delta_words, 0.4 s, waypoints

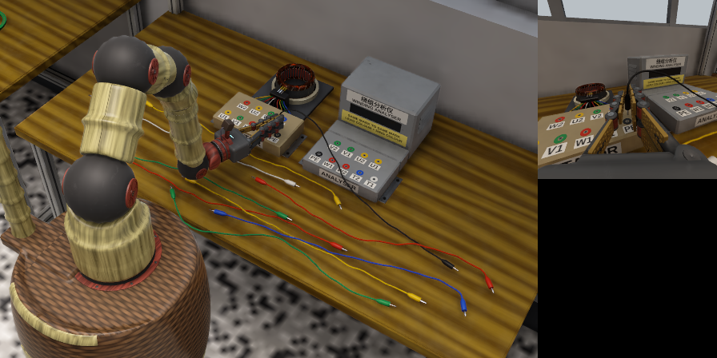R 27 1402 1528, 78 2 62, 62 0 -78, 10. Base. Camera 1511, 0 73 68, 100 -1 0

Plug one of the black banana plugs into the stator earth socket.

R down 6 tipaway 0 close 10 B500500500
